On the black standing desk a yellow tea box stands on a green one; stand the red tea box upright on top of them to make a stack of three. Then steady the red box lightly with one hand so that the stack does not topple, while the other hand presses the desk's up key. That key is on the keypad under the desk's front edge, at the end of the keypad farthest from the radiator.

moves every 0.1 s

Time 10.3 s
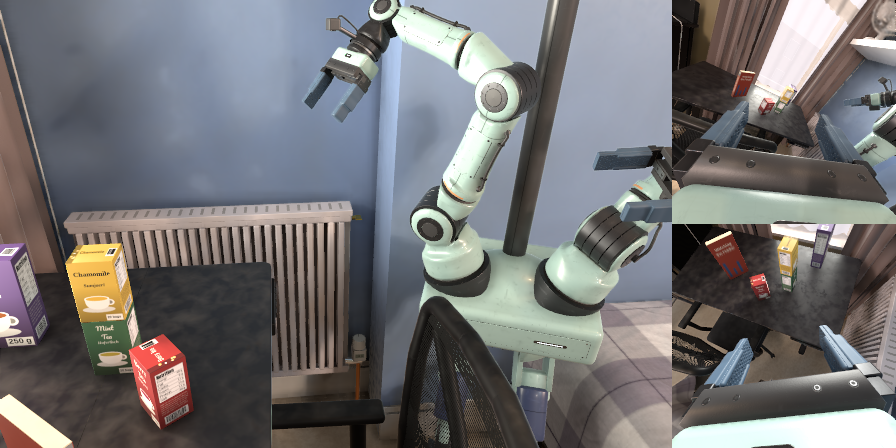C527 R491568514444573462440495580094e575552487 L594569421400507500498467594094e687560487

hold
R499501500
R494503501
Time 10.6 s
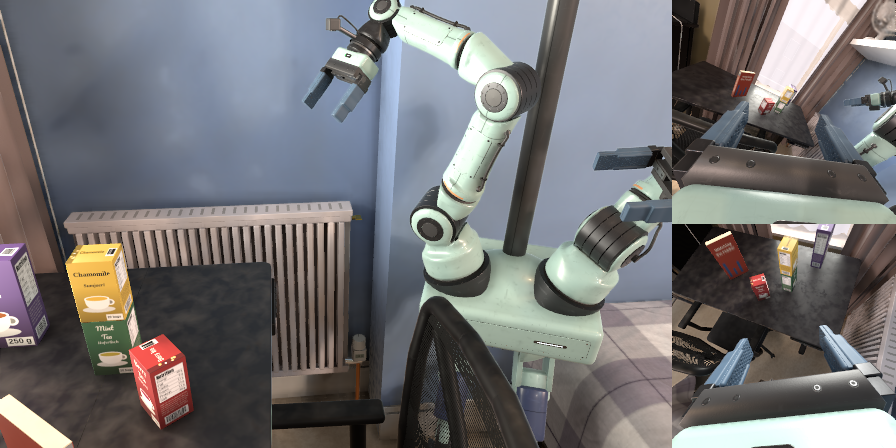C527 R491568514444573462440495580094e575552487 L594569421400507500498467594094e687560487

R486508501502500499500
R475515502503500498500
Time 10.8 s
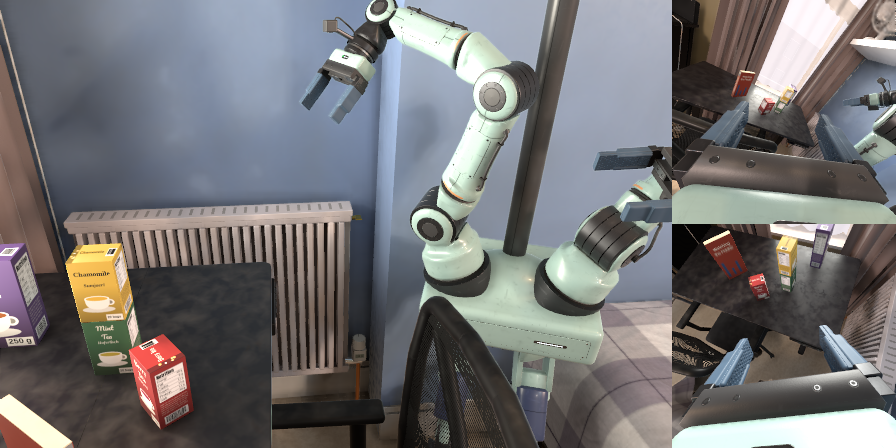C527 R489569514444574462440495580094e574551488 L594569421400507500498467594094e687560487

R464524501504500496500
R453533501505499496500
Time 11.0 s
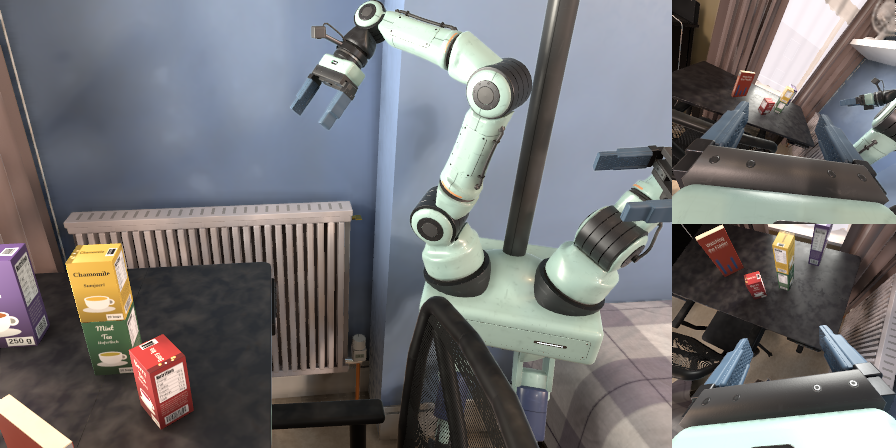C527 R483573514445576464440494580094e571550489 L594569421400507500498467594094e687560487

R444543500506499495500
R437553498507498495500
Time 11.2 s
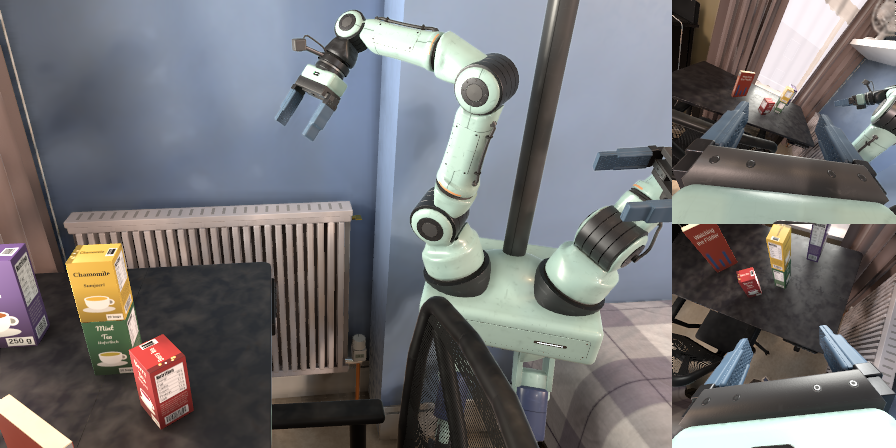C527 R476578514447578466439494579094e566549490 L594569421400507500498467594094e687560487

R433563494507497495500
R431573488507495496500
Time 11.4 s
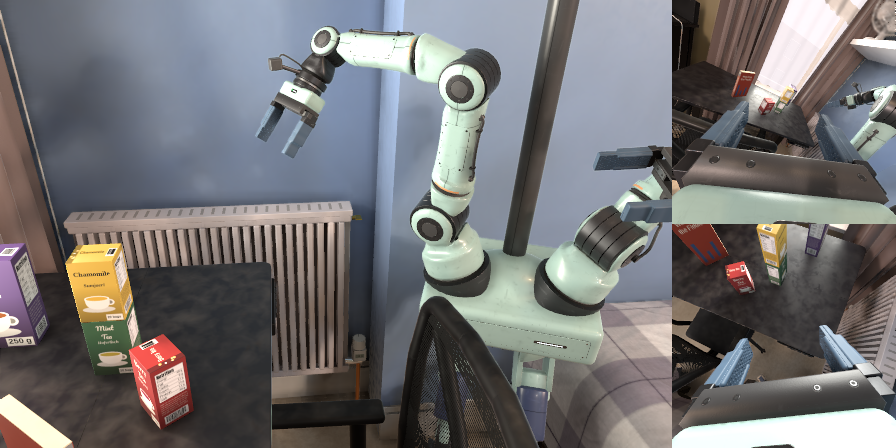C527 R463590514451581469437492578094e559548493 L594569421400507500498467594094e687560487

R432582480506494497500
R435589472505493497500e441502526
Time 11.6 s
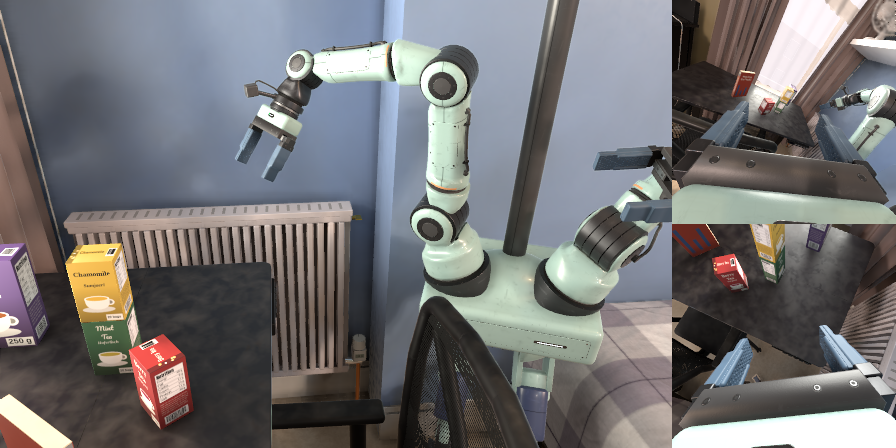C527 R452603511454583470435491575094e550547497 L594569421400507500498467594094e687560487

R441593463504492498500e438506526
R448595454502491500500e437511528
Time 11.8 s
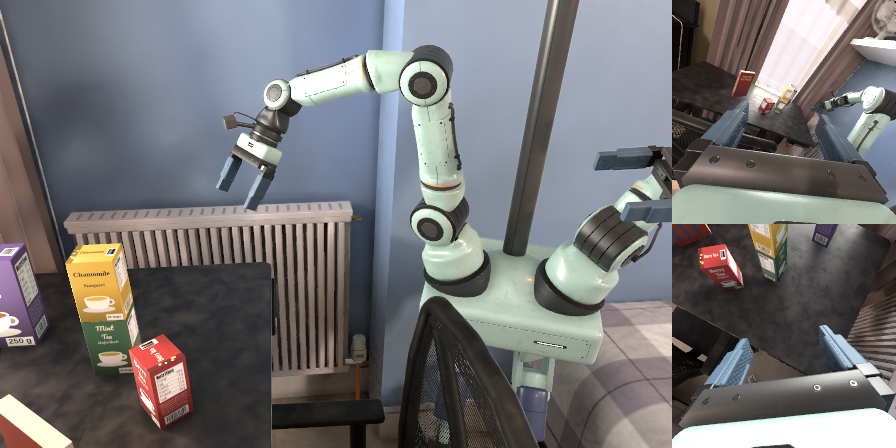C527 R443617505457585469431491572094e540547501 L594569421400507500498467594094e687560487

R457593444500491502500e438515530
R466588435498491503500
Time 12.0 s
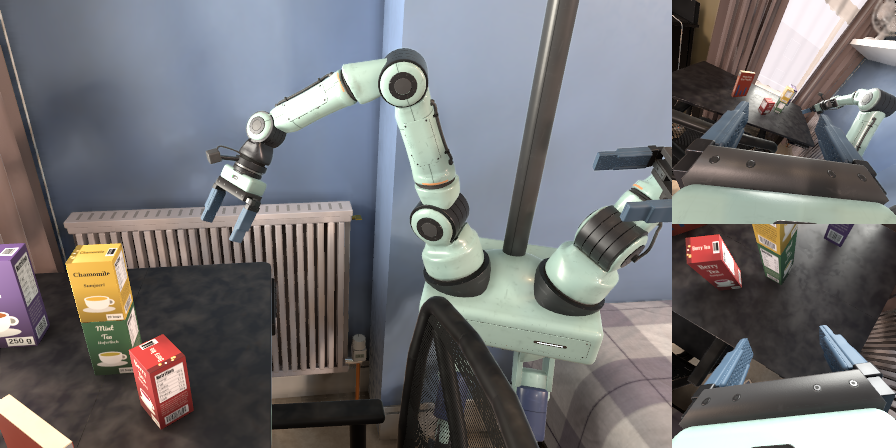C527 R437629499457585468428490569094e530549506 L594569421400507500498467594094e687560487

R476579428495492504500
R484567423493493506500e445529531
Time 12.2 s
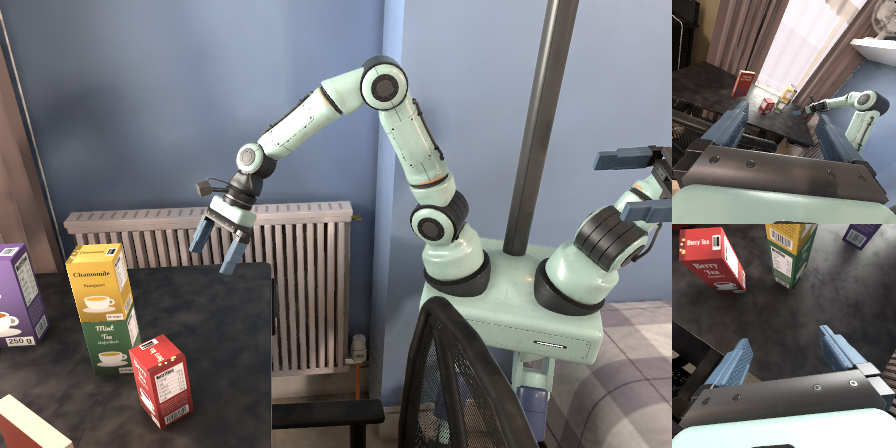C527 R432645485458583463425490565094e521553511 L594569421400507500498467594094e687560487

R491554421491495507500e449532531
R496540422489497508500
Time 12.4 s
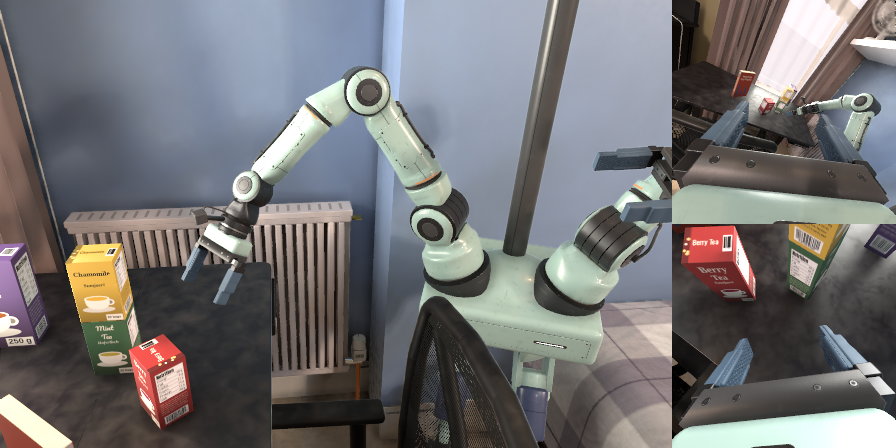C527 R431654473456579458423491563094e513558516 L594569421400507500498467594094e687560487

R500524425487499508500
R502511430487500508500
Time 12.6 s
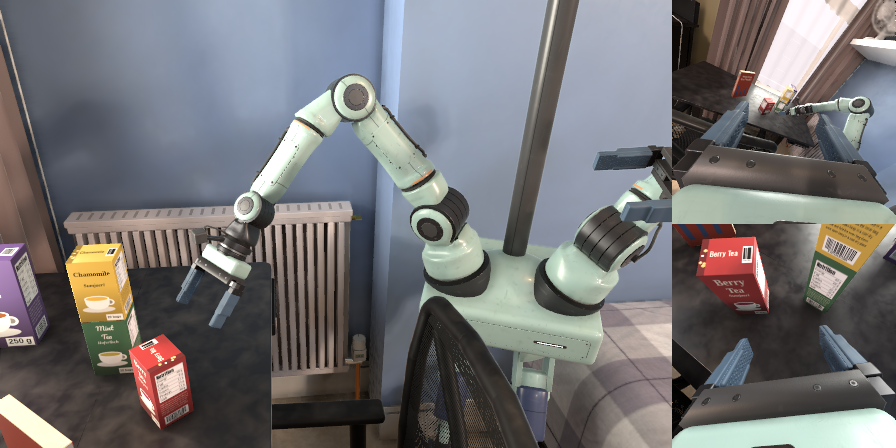C527 R431658461453574452423492563094e506563521 L594569421400507500498467594094e687560487

R503501438487502507500
R503493448487504506500
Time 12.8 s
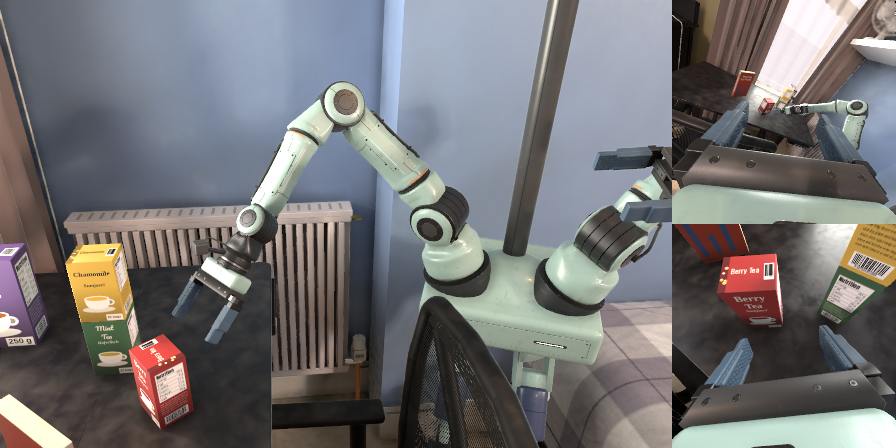C527 R431658451450569448424493565094e500568525 L594569421400507500498467594094e687560487

R502487457487505506500
R501483466488505505500e480530520
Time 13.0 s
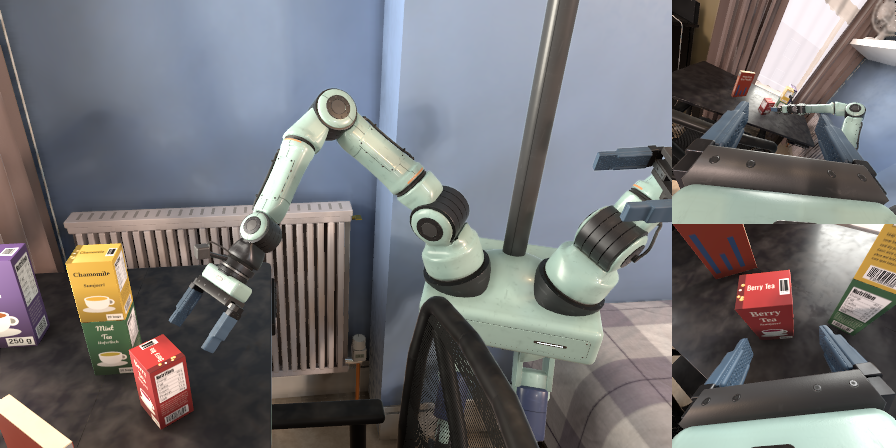C527 R431656445446564445426496567094e496573528 L594569421400507500498467594094e687560487

R500482474490505504500e483527518
R500484481492505503500e487522515
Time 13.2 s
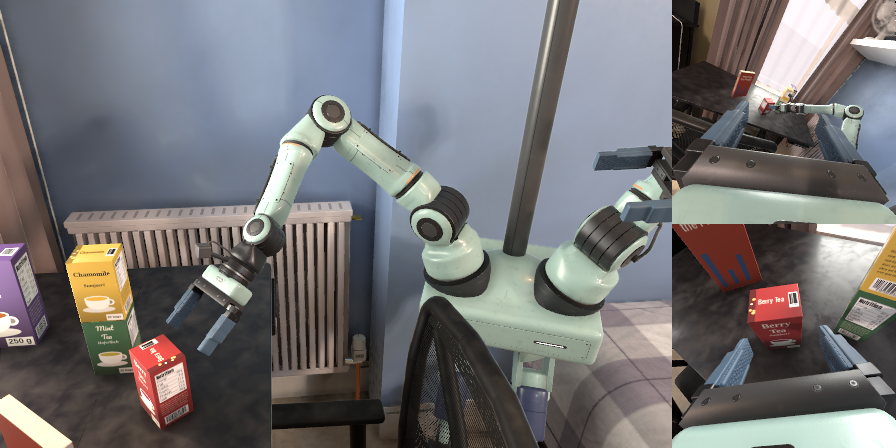C527 R431653441443560443428498569094e493578531 L594569421400507500498467594094e687560487

R500487487494504502500e490517511
R500491492496503501500
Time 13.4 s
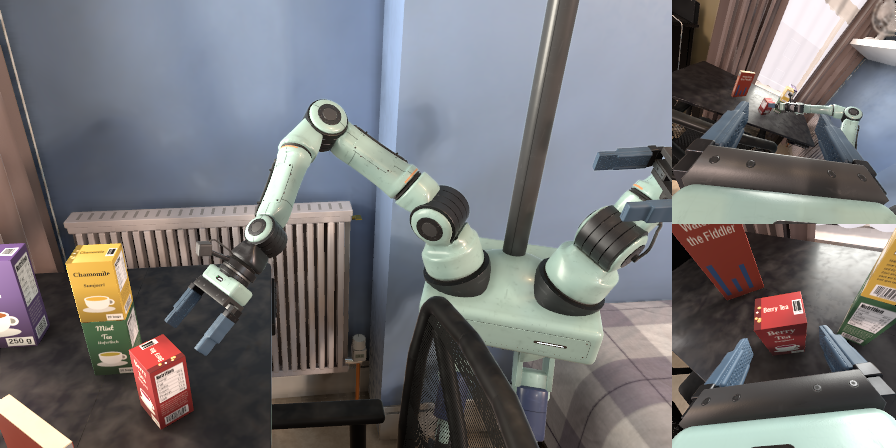C527 R431651439441557443430499571094e492581533 L594569421400507500498467594094e687560487

hold
hold
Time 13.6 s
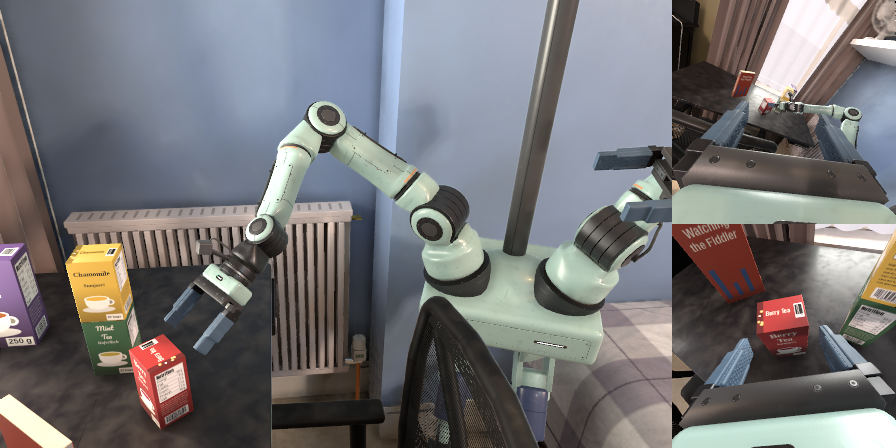C527 R431650438441557443430500572094e491582533 L594569421400507500498467594094e687560487

hold
hold
R495504494499500501500
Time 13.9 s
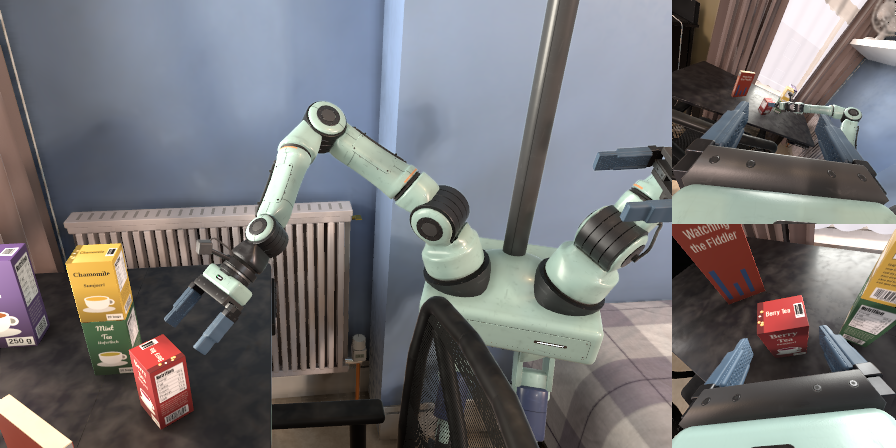C527 R431650438441556443431500572094e491582533 L594569421400507500498467594094e687560487

R488509488499500501497
R479516479499500501496
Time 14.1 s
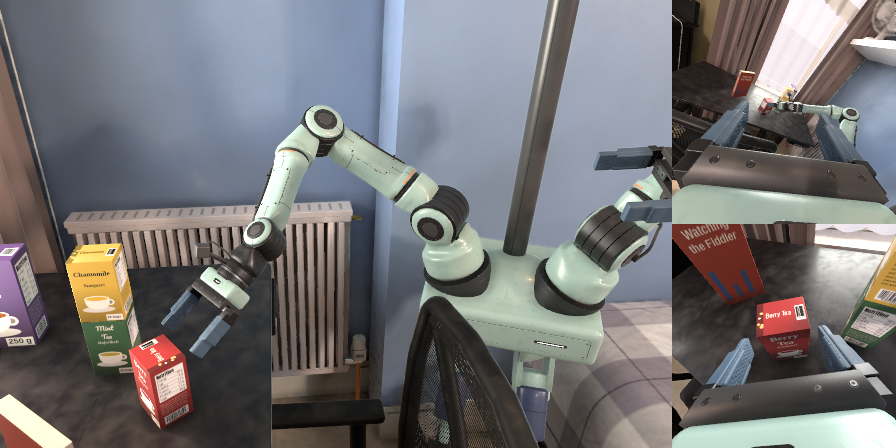C527 R430651437440556442431500572091e489584533 L594569421400507500498467594094e687560487

R472522473
R471525472
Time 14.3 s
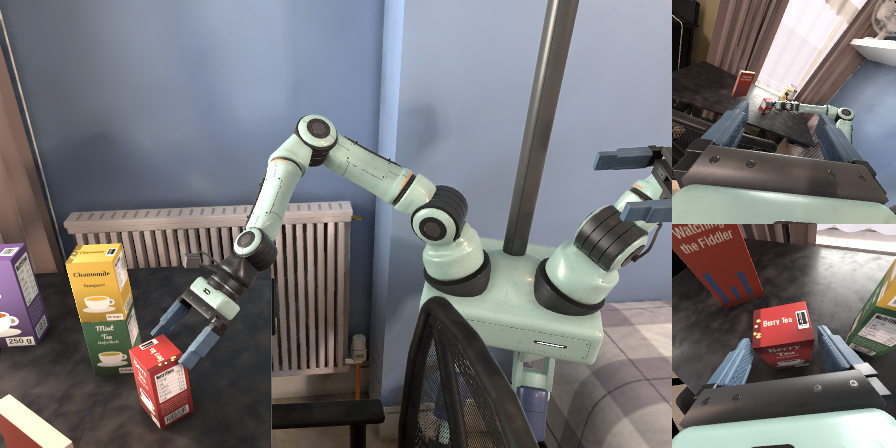C527 R425655432440555442431500572090e486588529 L594569421400507500498467594094e687560487

R474524474
R479520479
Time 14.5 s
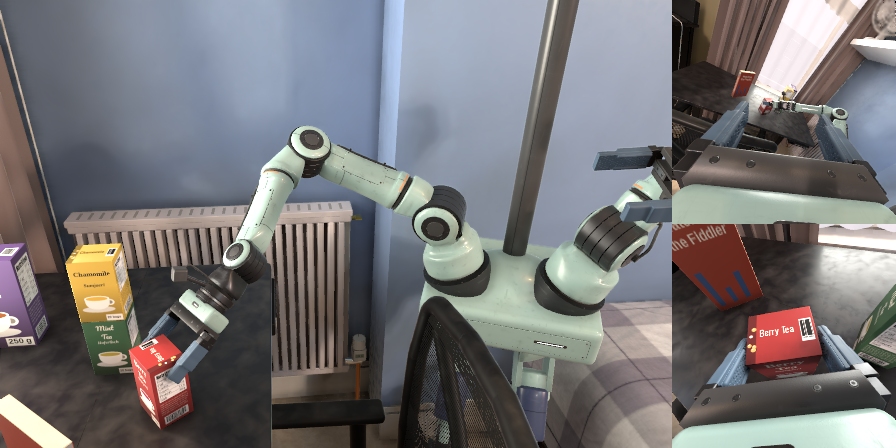C527 R421659428440555442431500572090e483593525 L594569421400507500498467594094e687560487

R485515485
R491509491
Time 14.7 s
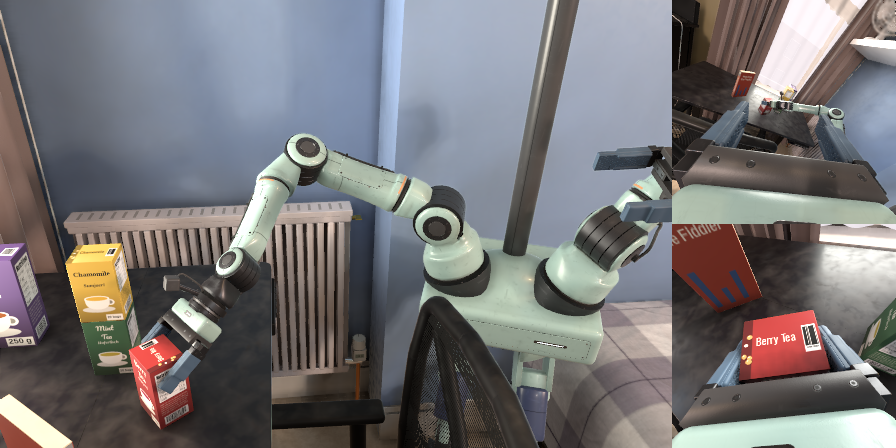C527 R418661425440555442431500572090e481597522 L594569421400507500498467594094e687560487

hold
hold
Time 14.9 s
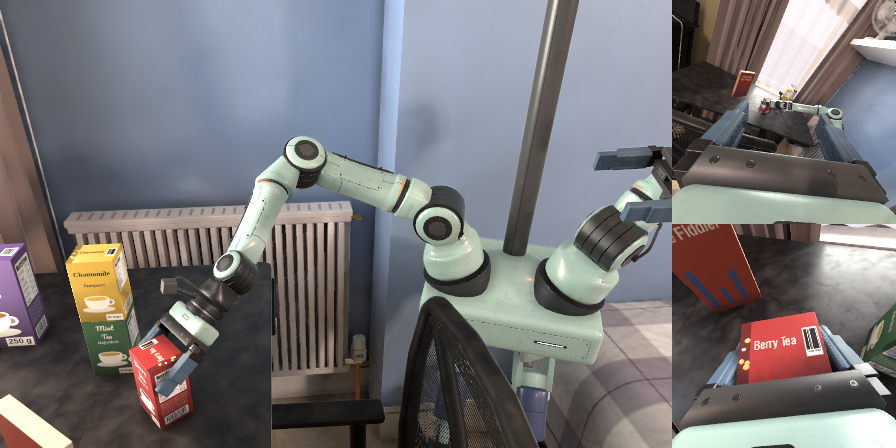C527 R417662425440555442431500572090e481598521 L594569421400507500498467594094e687560487

R500500499500500500497
hold
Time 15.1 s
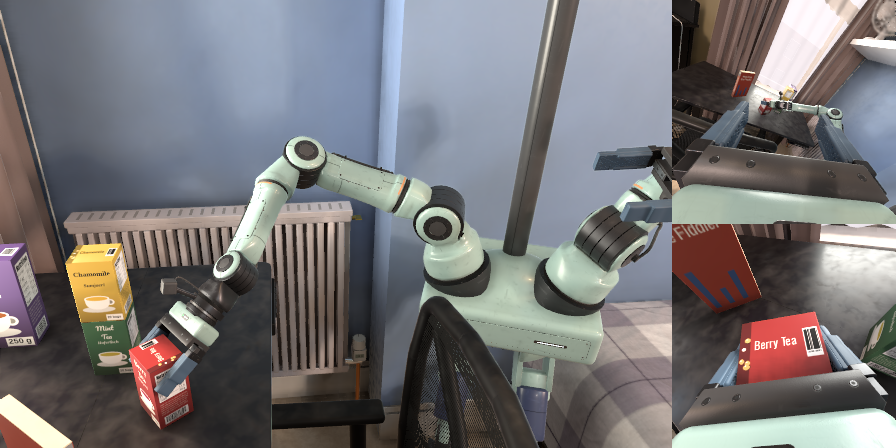C527 R417662424440555442431500572087e480598521 L594569421400507500498467594094e687560487

R500500499500500500497
hold
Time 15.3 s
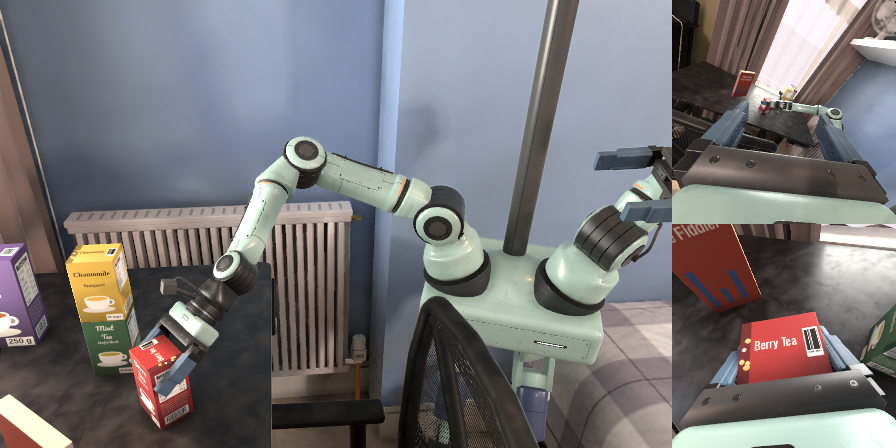C527 R417662424440555442431500572084e480598521 L594569421400507500498467594094e687560487

R500500500500500500497
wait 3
R499492502
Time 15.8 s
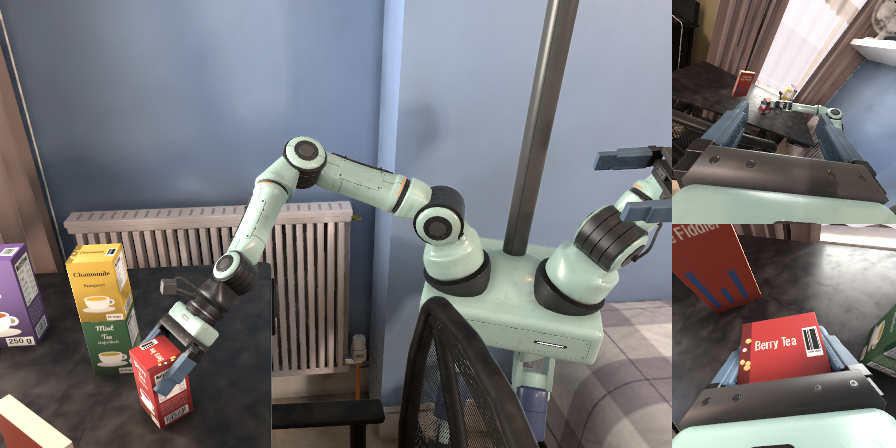C527 R417662424440555442431500572083e480598521 L594569421400507500498467594094e687560487

R498482504
R497467508
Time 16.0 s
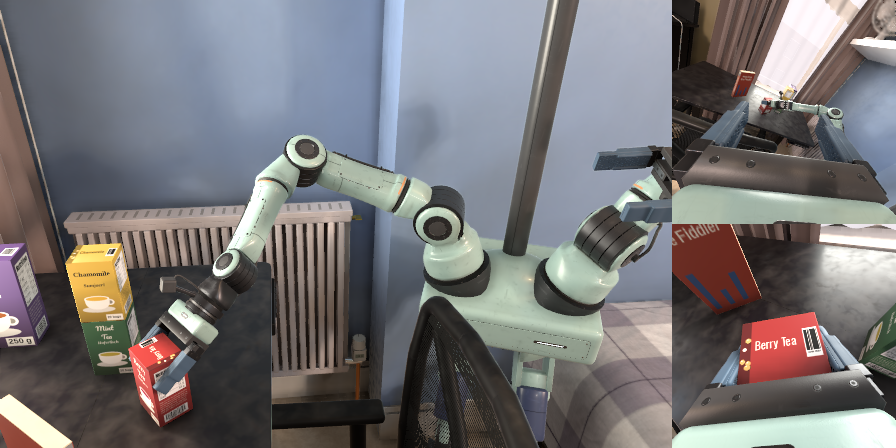C527 R417661425440555442431500572083e481596521 L593569421400507500498467594094e687560487

R496454511500501500500
R494442515500505500500
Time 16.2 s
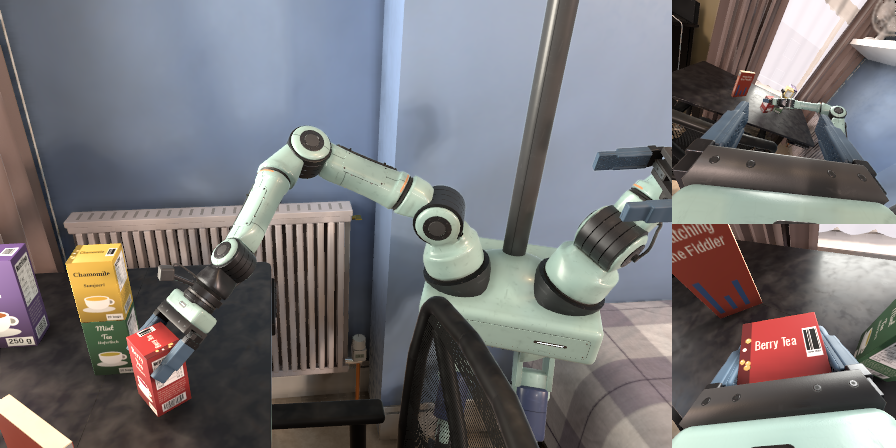C527 R417654426440555442431500572083e484590521 L593569421400507500498467594094e687560487

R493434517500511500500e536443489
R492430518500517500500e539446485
